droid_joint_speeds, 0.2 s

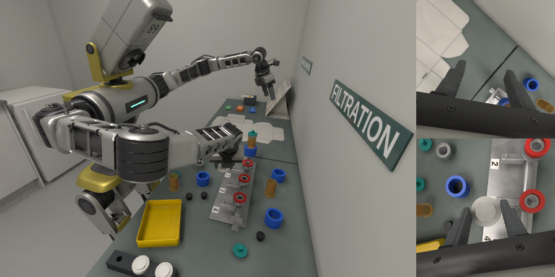R joints 95 17 -106 92 -64 52 -44, 404 68 158, -16 47 -87, 95 31 -1, 45. L joints 119 67 -106 78 -97 84 40, 526 500 329, 36 21 -91, 50 -87 -1, 60. Torso joints 416. Base. Camera 534 -532 594, -27 84 -46, 95 31 1

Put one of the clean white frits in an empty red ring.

[0.14, -0.63, -0.13, -0.54, -0.20, -0.35, 1.18, 0.64, 0.00, 0.00, 0.00, 0.00, 0.00, 0.00, 0.00, 0.45, 0.000, 0.000, 0.000, 0.00]
